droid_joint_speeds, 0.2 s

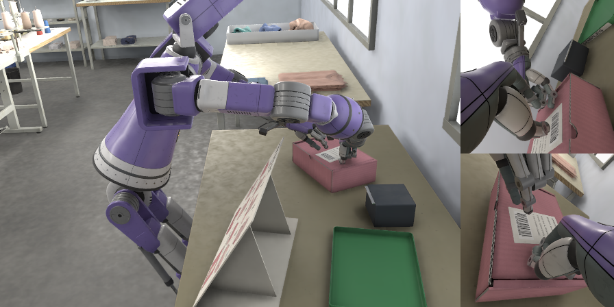R joints 115 18 -122 63 150 -40 -73, 573 -4 870, 0 5 -100, 8 100 5, 0, tips 28 62 104, 21 42 63, 6 40 64, -10 38 59. L joints 66 50 -71 125 -7 -42 38, 502 52 919, 65 -6 -76, -48 75 -46, 14, tips 15 -26 124, 15 -66 126, 6 -44 74, -10 -40 66. Torso joints 439. Base. Camera 246 -1370 1579, -3 90 -43, 100 1 -5

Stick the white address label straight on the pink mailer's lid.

[0.00, 0.00, 0.00, 0.00, 0.00, 0.00, 0.00, 1.00, 0.000, 0.000, 0.000, 0.000, 0.000, 0.000, 0.000, 0.000, 0.000, 0.000, 0.000, 0.000, 0.39, -0.03, -0.33, -0.05, 0.31, 0.02, -0.63, 0.86, 0.000, 0.000, 0.000, 0.000, 0.000, 0.000, 0.000, 0.000, 0.000, 0.000, 0.000, 0.000, 0.000, 0.000, 0.000, 0.00]
